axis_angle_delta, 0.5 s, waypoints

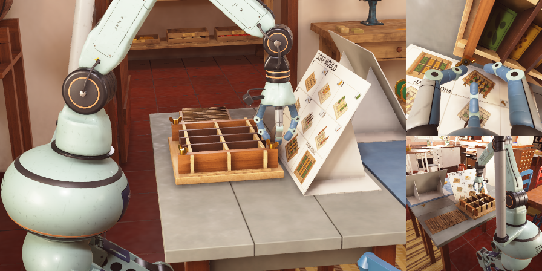R 435 -92 92, 1 0 -100, 13 99 0, 38, tips 0 -23 145, 25 15 146, -25 15 147. Base. Camera 102 -1649 622, 9 95 -31, 99 -10 -3

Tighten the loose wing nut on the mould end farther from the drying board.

position: -1.1 -2.1 0.3; gripper: 1.6; thumb: 0.0 0.9 -0.2; index: -1.4 -0.8 -0.5; middle: 1.4 -0.8 -0.5
base: 0.0 0.0 0.0
